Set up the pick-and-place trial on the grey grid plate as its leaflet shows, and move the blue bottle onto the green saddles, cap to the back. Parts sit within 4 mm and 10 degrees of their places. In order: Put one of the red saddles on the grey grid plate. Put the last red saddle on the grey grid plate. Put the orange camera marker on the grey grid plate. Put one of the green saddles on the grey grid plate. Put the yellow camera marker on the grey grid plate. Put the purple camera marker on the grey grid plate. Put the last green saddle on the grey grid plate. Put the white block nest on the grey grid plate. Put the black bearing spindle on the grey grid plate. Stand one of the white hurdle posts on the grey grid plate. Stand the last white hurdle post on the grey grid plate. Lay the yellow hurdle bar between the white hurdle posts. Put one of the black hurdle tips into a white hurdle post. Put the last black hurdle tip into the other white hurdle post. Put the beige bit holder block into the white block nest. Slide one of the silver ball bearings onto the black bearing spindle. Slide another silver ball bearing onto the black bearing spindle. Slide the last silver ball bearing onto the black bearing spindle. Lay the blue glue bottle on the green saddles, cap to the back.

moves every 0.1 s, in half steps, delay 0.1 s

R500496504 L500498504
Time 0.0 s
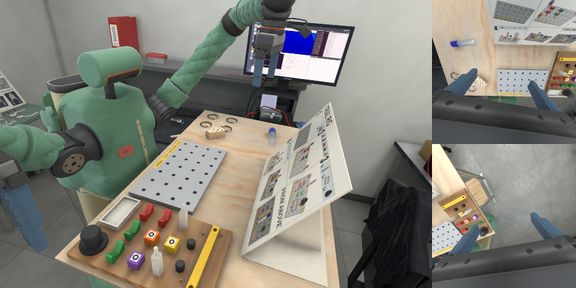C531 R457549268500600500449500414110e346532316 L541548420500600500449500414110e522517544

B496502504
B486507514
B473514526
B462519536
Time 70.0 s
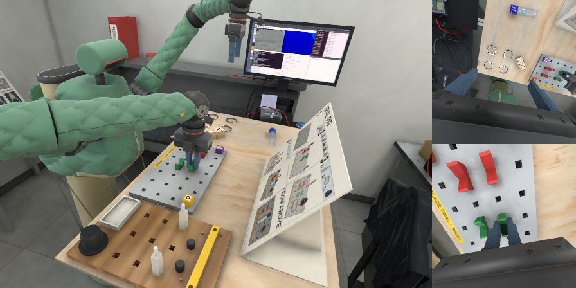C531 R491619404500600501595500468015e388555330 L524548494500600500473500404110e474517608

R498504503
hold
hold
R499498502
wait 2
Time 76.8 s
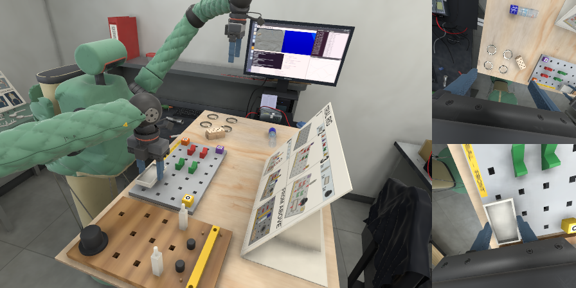C531 R460617388500600500594500467052e357578319 L524548494500600500473500404110e474517608

hold
hold
R498500503
R498502503
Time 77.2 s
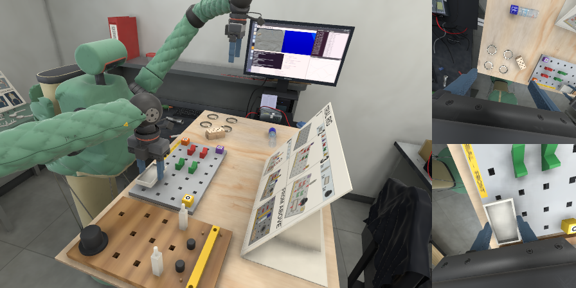C531 R460617388500600500594500467052e357578319 L524548494500600500473500404110e474517609

R498506503
R498510503
R498512503
R499512502
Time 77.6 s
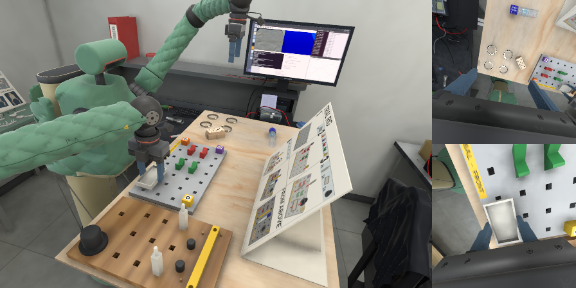C531 R460620389500600500595500467052e357578318 L524548494500600500473500404110e474517609

R499506502
hold
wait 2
R498498503500498500511
hold
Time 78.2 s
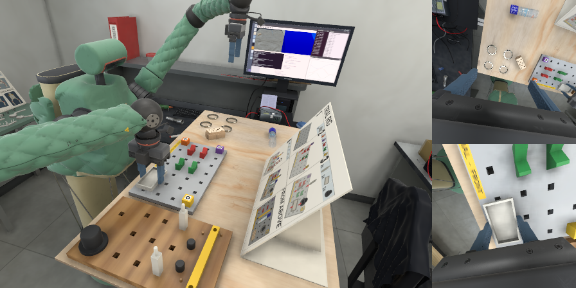C531 R460621389500600500595500467052e357579318 L524548494500600500473500404110e474517609

hold
hold
hold
R499492502
R499486502
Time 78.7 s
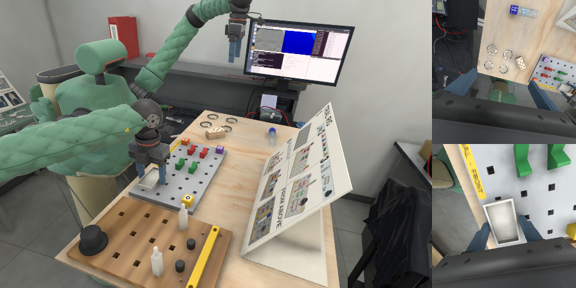C531 R460621389500600500595500468063e357579318 L524548494500600500473500404110e474517608

R495470497
R492458486
R483458456
R471466425500502500488
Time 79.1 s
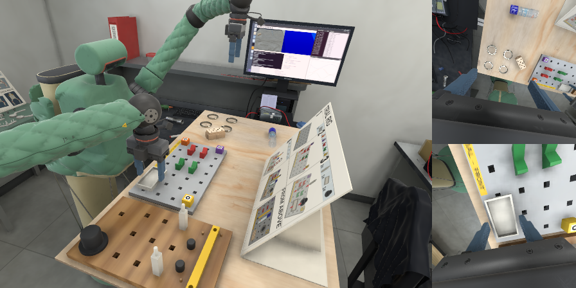C531 R459615386500600500595500468063e353580318 L524548494500600500473500404110e474517608

R465474409e457576485
R465478405500500500500
R466480408
R467478410
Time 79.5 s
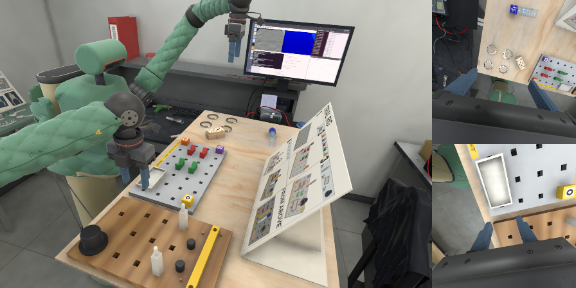C531 R452610366500600501595500468051e343597315 L524548494500600500473500404110e474517608

R473482434
R482488458
R487490468
R489492469
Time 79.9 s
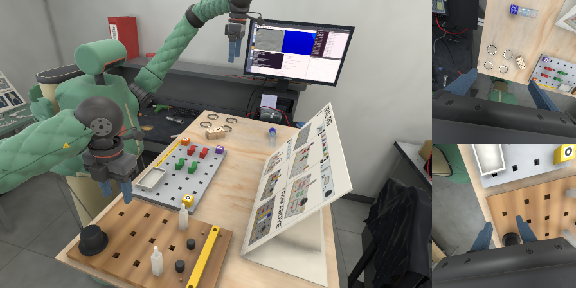C531 R448607353500600501595500468051e340604315 L524548494500600500473500404110e474517609

R487490468
R488492471
R489494479e492498502
R492494486e491486504
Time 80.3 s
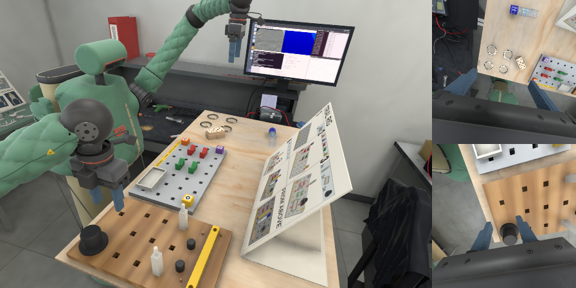C531 R445606346500600501595500468051e338608315 L524548494500600500473500404110e474517609

R492492486e488484504
R491494485e488488504
R492494483e488486504
R492494483e491488504
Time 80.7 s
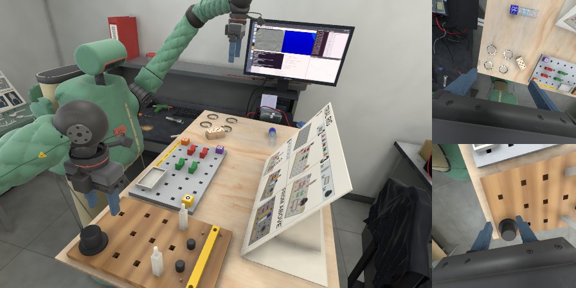C531 R444606343500600500595500468051e335607315 L524548494500600500473500404110e474517609

R492494486e489490502
R493496489e489490502
R491496487e491488504
R491496487e490482505
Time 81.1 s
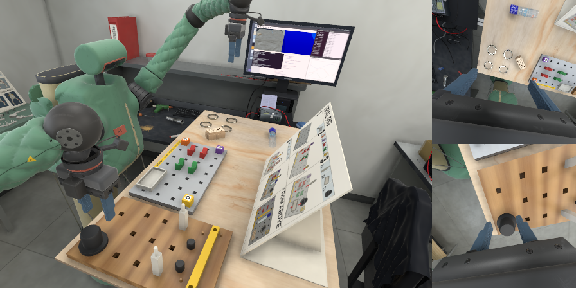C531 R443605339500600500595500468051e334608316 L524548494500600500473500404110e474517609

R491494487e487478506
R491496487e482480505
R488502485e482488505
R487508483e481486507
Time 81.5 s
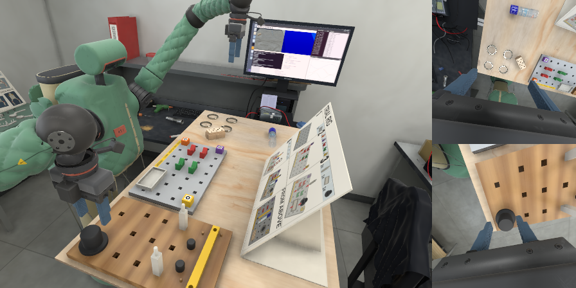C531 R442605335500600500595500468051e331606317 L524548494500600500473500404110e474517609

R488508481
R490508486
R494508494e491480506
R497504501e496490502
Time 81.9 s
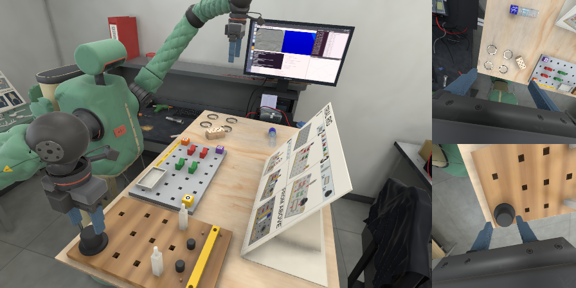C531 R441607331500600500595500468051e325600319 L524548494500600500473500404110e474517609

Re507504497
R498498503
hold
hold
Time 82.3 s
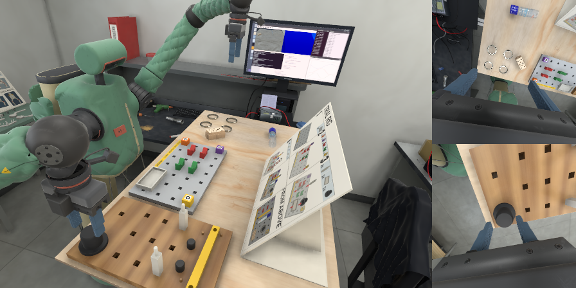C531 R441608331500600500595500468051e323598320 L524548494500600500473500404110e474517609

hold
hold
R497496505
hold
hold
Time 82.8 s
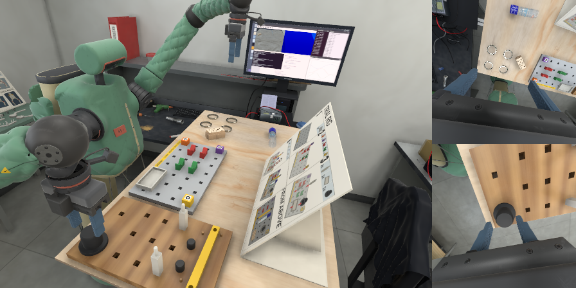C531 R440608331500600500595500468051e323598320 L524548494500600500473500404110e474517609

hold
R498502503e506498499
R499512502e497482505
R499528502e485466512
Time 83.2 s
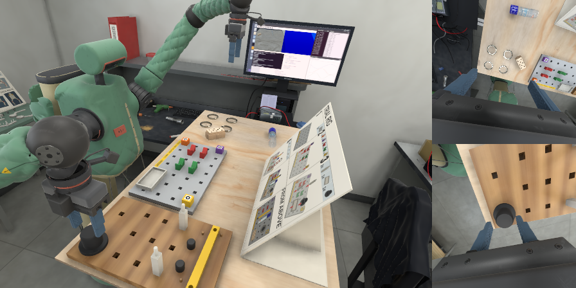C531 R441609331500600500595500468051e322597320 L524548494500600500473500404110e474517609

R498538503e483460515
R496528502e487464513
R497516501e497476508
R499506502e504492500
